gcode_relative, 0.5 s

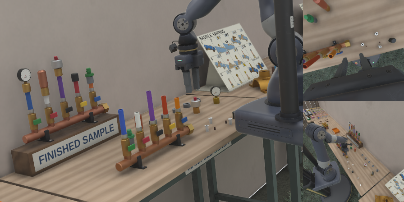R 314 197 175, -1 0 -100, 26 -97 0, 38. Base. Camera -971 1297 562, 79 -57 -24, -60 -79 -13

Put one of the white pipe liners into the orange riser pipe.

G91 G1 X6.8 Y-44.3 Z-94.4 A0.3 B-0.3 C0.0 S38.1
